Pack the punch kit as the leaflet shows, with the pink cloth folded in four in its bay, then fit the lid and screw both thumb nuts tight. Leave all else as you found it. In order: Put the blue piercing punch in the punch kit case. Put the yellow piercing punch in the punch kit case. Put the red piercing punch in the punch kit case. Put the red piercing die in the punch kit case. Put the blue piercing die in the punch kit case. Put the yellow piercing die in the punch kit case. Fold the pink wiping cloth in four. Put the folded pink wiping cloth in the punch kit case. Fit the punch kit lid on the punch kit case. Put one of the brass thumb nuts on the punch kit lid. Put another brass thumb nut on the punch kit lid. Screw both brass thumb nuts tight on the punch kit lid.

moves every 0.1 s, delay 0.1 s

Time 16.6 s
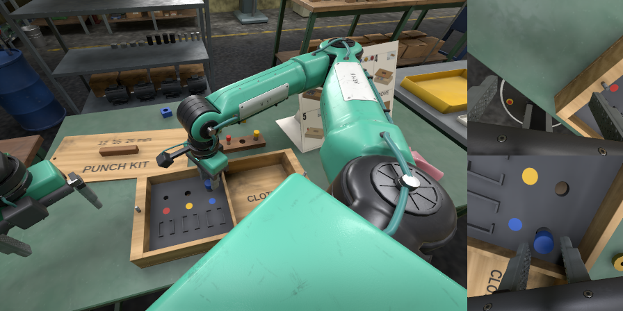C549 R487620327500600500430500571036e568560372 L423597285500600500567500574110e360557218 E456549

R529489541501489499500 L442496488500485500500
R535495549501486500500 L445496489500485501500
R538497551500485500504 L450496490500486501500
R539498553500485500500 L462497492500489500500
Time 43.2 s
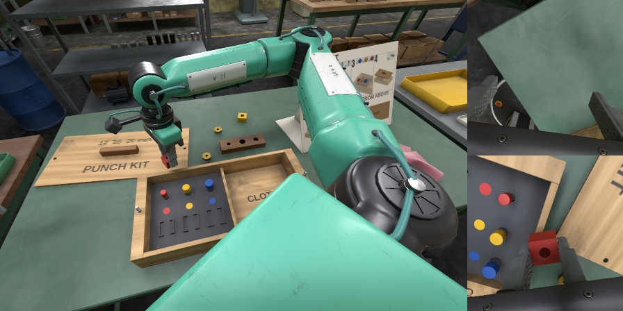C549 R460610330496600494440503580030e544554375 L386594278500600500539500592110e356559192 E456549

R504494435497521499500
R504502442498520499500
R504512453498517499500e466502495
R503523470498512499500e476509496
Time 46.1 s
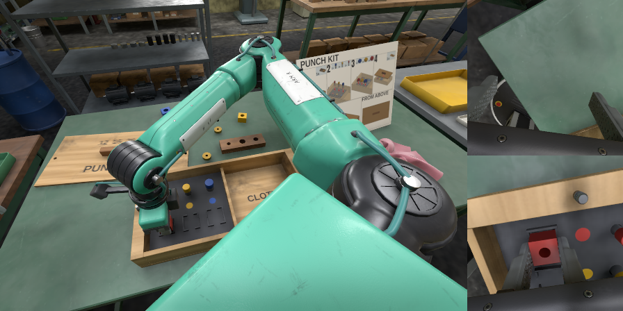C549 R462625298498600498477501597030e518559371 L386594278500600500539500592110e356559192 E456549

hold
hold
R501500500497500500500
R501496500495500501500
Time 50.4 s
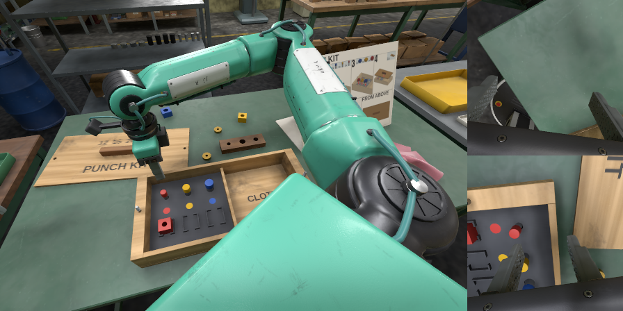C549 R453612337500600499468501595052e538554374 L386594278500600500539500592110e356558192 E456549

R486507562501496501500
R485507563501496500500e496504500
R485508562501496500500e491502499
R485507562501496501505 Le500500501
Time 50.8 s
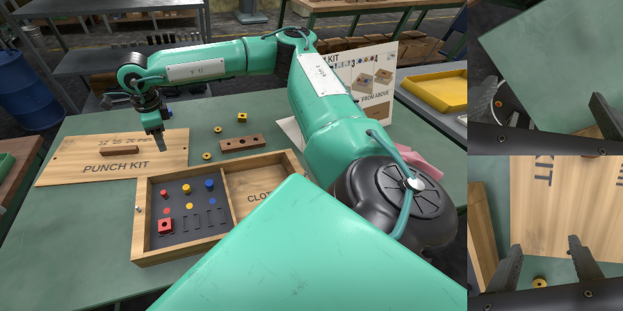C549 R447615364501600499461501592055e538556374 L386594278500600500539500592110e356559192 E456549

R486507561501496501500
R485506562501495501503
R485508562501495500500
R484507561501496500500
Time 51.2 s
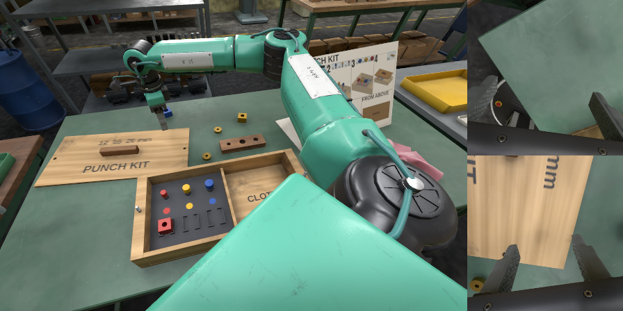C549 R441618392500600499455501589063e530558373 L386594278500600500539500592110e356558192 E456549

R485507558501496501500
R487506553502496501500
R491505539502497500500
R493503525
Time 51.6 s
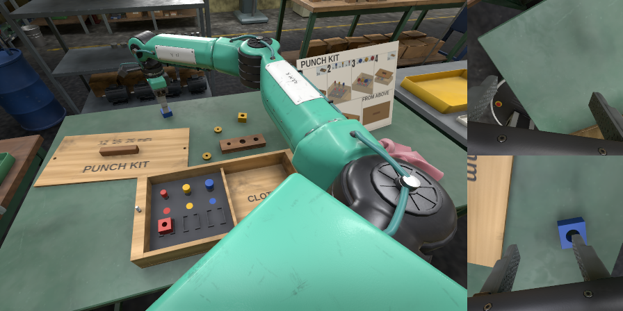C549 R436620415500600498450501587063e518560371 L386594278500600500539500592110e356558191 E456549

R496501512
hold
hold
hold
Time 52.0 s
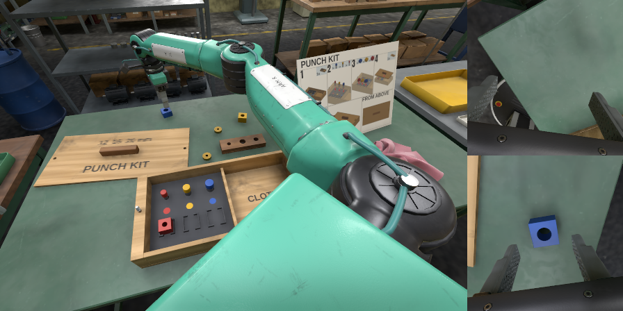C549 R434621422500600499449501586063e510562368 L386594277500600500539500592110e356558191 E456549

hold
hold
R500499498
hold
R501499498
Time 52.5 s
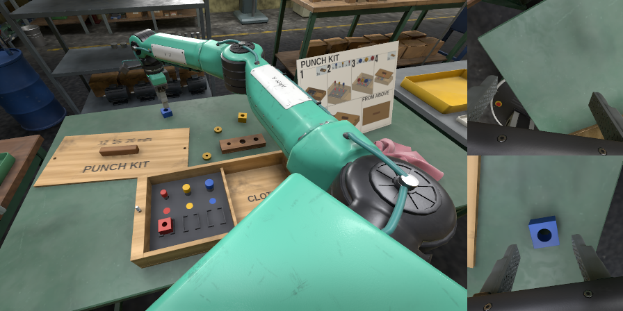C549 R434621422500600500449500586063e510562368 L386594278500600500539500592110e356558191 E456549

hold
hold
R502505499
R503511500500501501500
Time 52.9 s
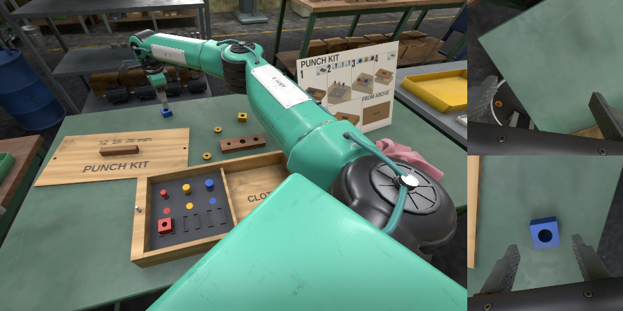C549 R434621421500600500449500586063e510562368 L386594278500600500539500592110e356558191 E456549

R504518500
R503521499
R502520499
R501517499
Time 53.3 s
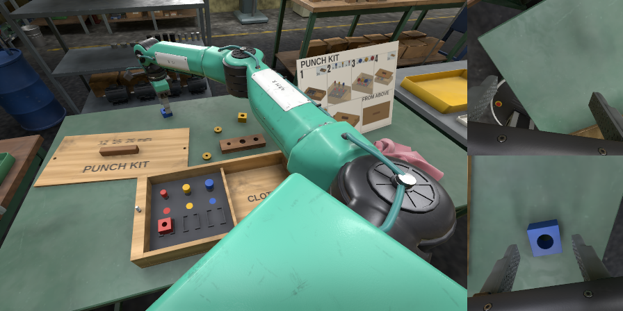C549 R434629422500600500450500587063e511565368 L386594278500600500539500592110e356558191 E456549

R501509499
R501503499
hold
hold
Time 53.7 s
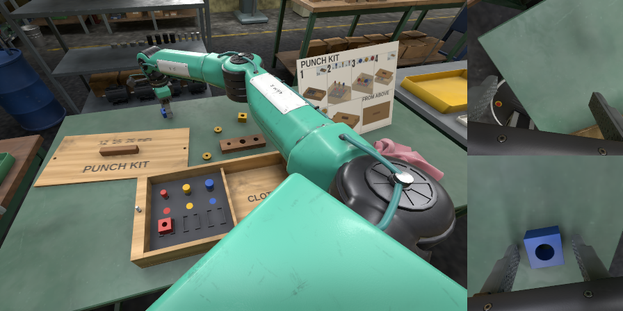C549 R435634422500600500450500587063e511568368 L386594278500600500539500592110e356558191 E456549

hold
R501499499500500500460
R501499499500500500460
R501499498500500500460
R501498498500500500462
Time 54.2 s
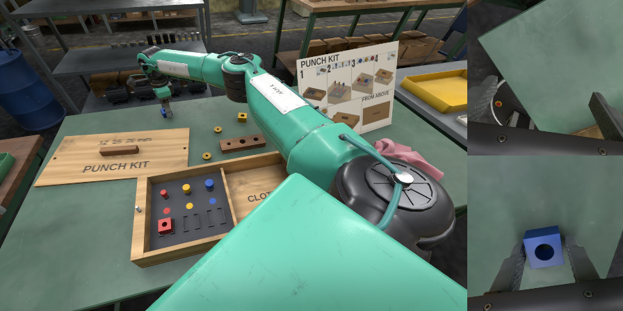C549 R435634422500600500450500587038e511568368 L386594278500600500539500592110e356558191 E456549

hold
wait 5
R502498499
R502497499
hold
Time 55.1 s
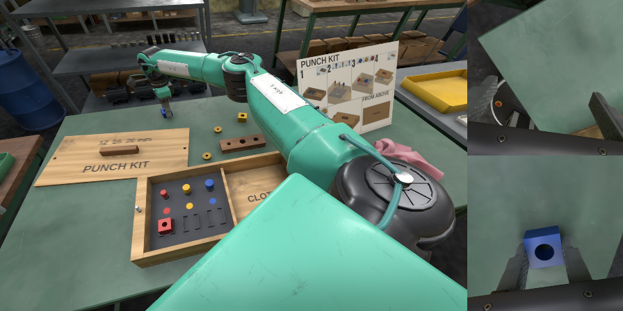C549 R435634422500600500450500587038e511568368 L386594277500600500539500592110e356558191 E456549

R501498499
hold
R501497499
R501493499
R501486498
R502476496
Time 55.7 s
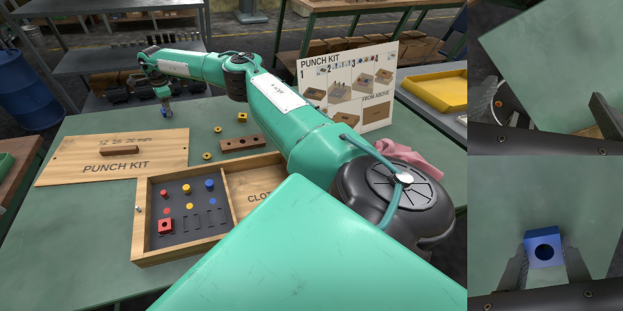C549 R435632422500600500450500587038e511567368 L386594277500600500539500592110e356558191 E456549

R503467493
R504462485
R505462478
R507464475
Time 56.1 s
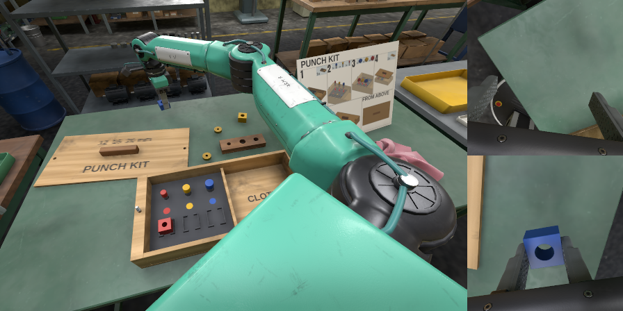C549 R436619417500600500450500587038e518559371 L386594277500600500539500592110e356558191 E456549

R507467475
R505474480
R503483486
R502492493
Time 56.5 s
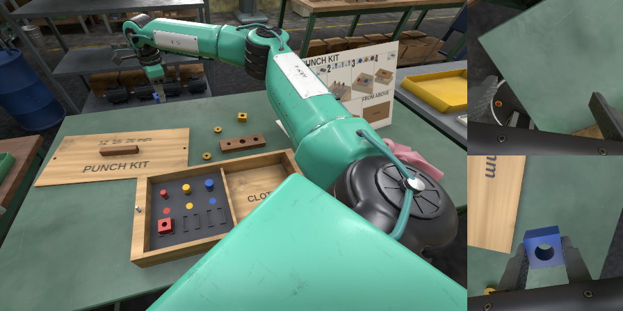C549 R438606408499600500450500587038e525554372 L386594278500600500539500592110e356558191 E456549

hold
hold
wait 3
R500499499
hold
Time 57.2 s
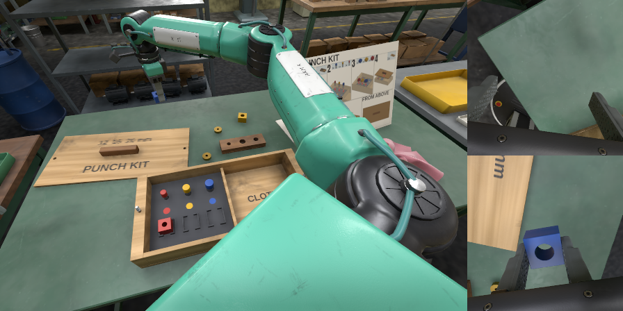C549 R438606407500600500450500587038e525554372 L386594278500600500539500592110e356558191 E456549

hold
hold
B499503496
B496511483
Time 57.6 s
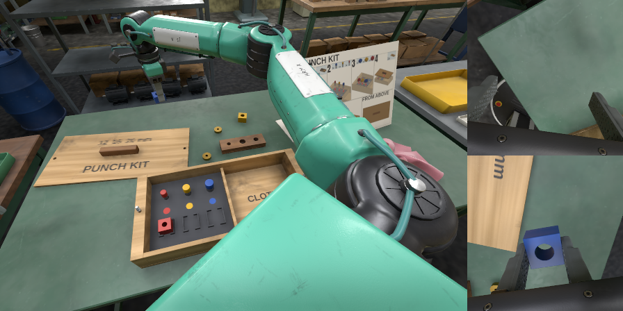C549 R438606407500600500450500587038e525554372 L386594277500600500539500592110e356558191 E456549

B491522466
B488532451
B486538441
B486541438
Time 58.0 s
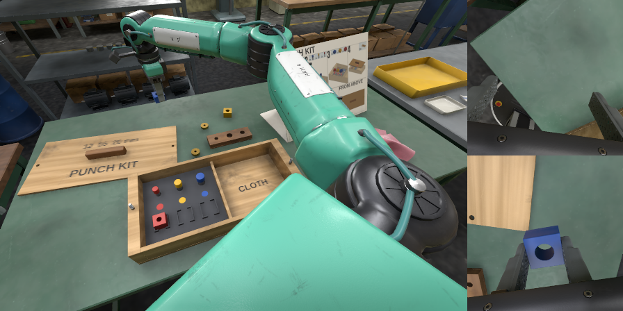C549 R438606407500600500450500587038e525554372 L386594277500600500539500592110e355558191 E456549

B486539441
B488533449
B491523463
B495513480
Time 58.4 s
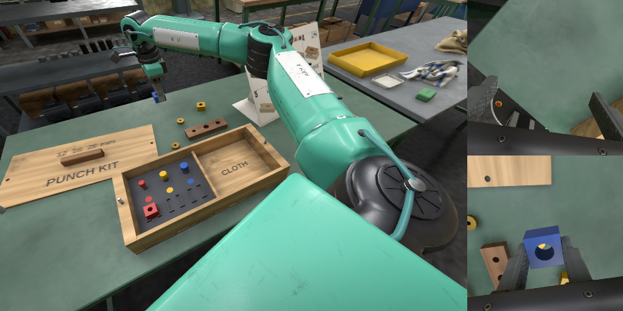C549 R438606407500600500450500587038e525554373 L386594278500600501539499592110e356558192 E456549

hold
hold
hold
hold
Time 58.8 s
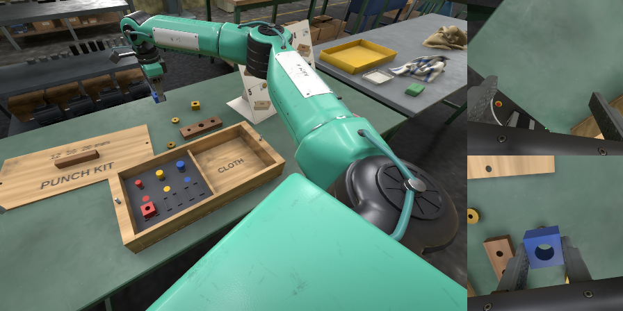C549 R438606407500600499450500587038e525554372 L386594278500600500539500592110e356558191 E456549

hold
hold
hold
R502499498
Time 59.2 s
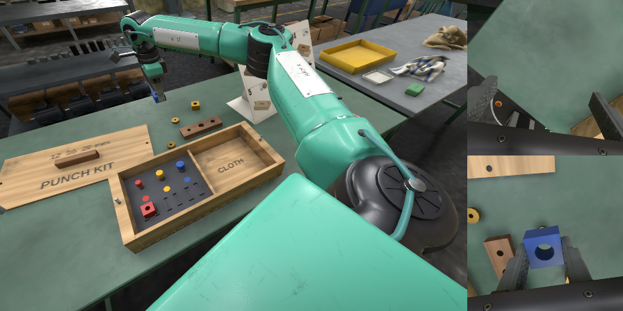C549 R438606407500600500450500587038e525554372 L386594278500600500539500592110e356558191 E456549

R505499490
R509499480500500499500
R516500464
R523501451499500498500
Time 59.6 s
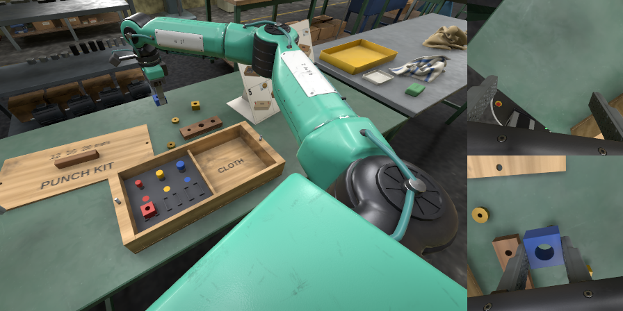C549 R442607398501600500450500587038e532554373 L386594277500600500539500592110e356558191 E456549

R527502444499499498500
R528502440499499498500
R528503439499500497500
R527503438499500497500e516497500
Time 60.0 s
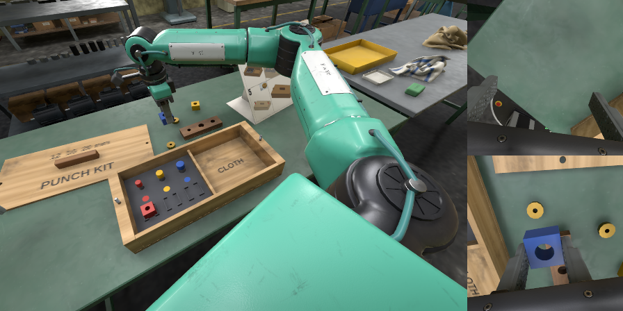C549 R453609373504600500449502586038e544554374 L386594278500600500539500592110e356558191 E456549

R527503439499500497500
R528502439499500497500
R528503438
R527503439498499498500
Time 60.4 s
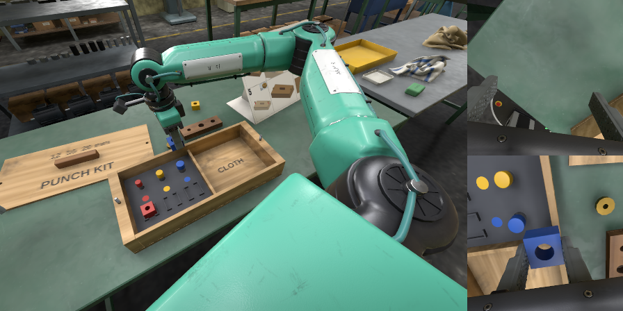C549 R465611347507600499449504586038e550554374 L386594278500600500539500592110e356558192 E456549

R526505444498499497500e497500500
R523509450e493500500
R516515464499500498500
R509520479
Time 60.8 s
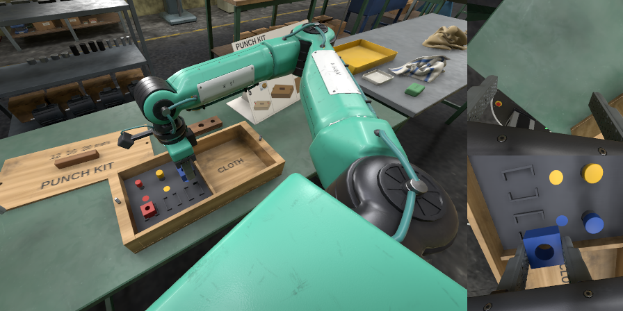C549 R474616326510599498449507586038e548555375 L386594278500600500539500592110e356558192 E456549

R504519491
R501514497
R500506499
hold
